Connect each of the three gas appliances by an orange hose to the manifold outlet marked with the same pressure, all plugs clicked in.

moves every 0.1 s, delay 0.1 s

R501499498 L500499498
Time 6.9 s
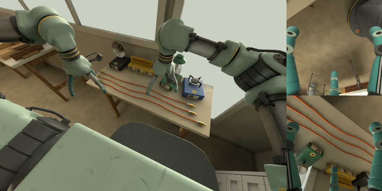C552 R521591339500600500408500539142t500418647i571541647m429541647e581542302 L436584332500600500592500461142t500582647i571459647m429459647e375519297 E523552

R501497498 L500496498
R501491498e498494501 L500491498e501492501
R501482499e498485501 L500482499e501483502
R500472499e498475501 L501473499e501474502
R500465499e498468501 L501465498e502467501
R500464498e498467500 L501464498e502466500
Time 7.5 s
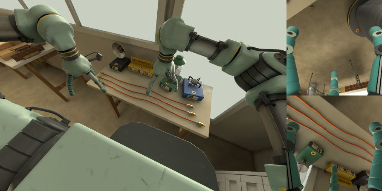C552 R521590339500600500408500539142t500418647i571541647m429541647e581542302 L435583332500600499592500461142t500582647i571459647m429459647e375518296 E523552

R501467498e498470500 L500467498e501469500
R501470498e498473501 L500469499e501471501
R501472498e498474501 L500471499e500473502
R500470499e498473501 L500470499e501471502
R500470499e498472501 L500470498e501471502
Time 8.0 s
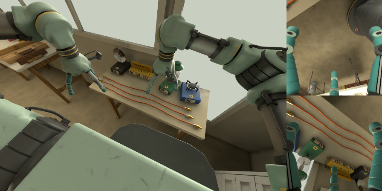C552 R521589339500600500408500539142t500418647i571541647m429541647e581539302 L435582332500600499592500461142t500582647i571459647m429459647e375517296 E523552

R500469498e498472501 L501469498e501470502
R501470498e499473501 L501470498e501471502
R501473498e499476501 L501473498e501473503
R501479498e499481501 L500479498e500477503
hold
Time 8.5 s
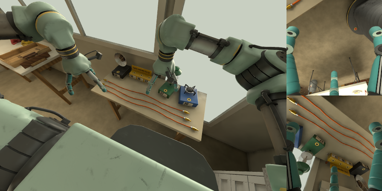C552 R521589339500600500408500539142t500418647i571541647m429541647e581540302 L436582332500600499592500461142t500582647i571459647m429459647e375517296 E523552

hold
hold
hold
hold
hold
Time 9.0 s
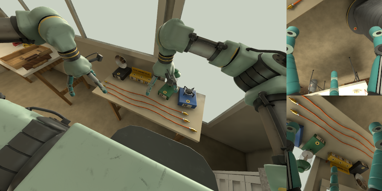C552 R521591339500600500408500539142t500418647i571541647m429541647e581542302 L435584331500600499592500461142t500582647i571459647m429459647e375519296 E523552

hold
hold
B501505500
B502512499
B504521498
B506530497
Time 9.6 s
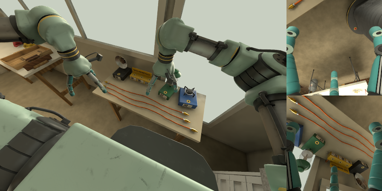C552 R521590339499600500408499539142t500418647i571541647m429541647e580542303 L435583332499600500592500461142t500582647i571459647m429459647e374519297 E523552

B508538496
B509545495
B510550495
B510555495
B511558495
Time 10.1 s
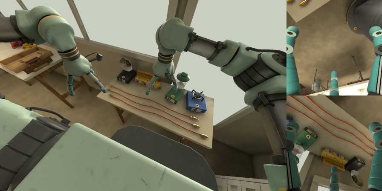C552 R521590339500600500408500539142t500418647i571541647m429541647e583542301 L435584332500600499592500461142t500582647i571459647m429459647e377519295 E523552

B512561494
B512562494
B512562494
B512560494
B512557494
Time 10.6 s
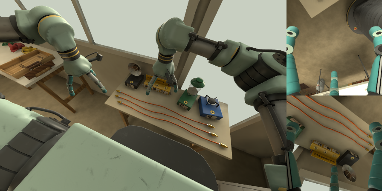C552 R521590339500600500408500539142t500418647i571541647m429541647e584542301 L435584332500600499592500461142t500582647i571459647m429459647e378519294 E523552

B510553495
B509548496
B508542496
B507534496
B505526497
